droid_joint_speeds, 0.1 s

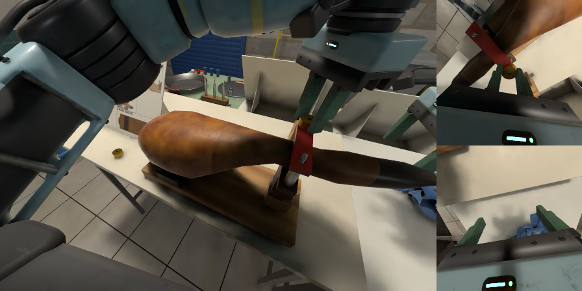R joints 139 52 -88 94 -79 104 -36, 530 -315 140, -1 0 -100, 98 -18 0, 110. L joints 145 -4 -76 70 107 -109 -165, 460 -79 232, 0 1 -100, 90 43 0, 28. Torso joints 323. Base. Head 14 45. Camera 220 20 376, 69 17 -70, 25 -97 0

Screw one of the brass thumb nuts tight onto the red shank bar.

[0.00, 0.01, 0.00, 0.02, 0.00, 0.00, 0.01, 0.00, 0.16, 0.05, -0.22, 0.07, 0.16, 0.17, 1.30, 0.63, 0.003, 0.000, 0.000, 0.00, 0.00, 0.00]
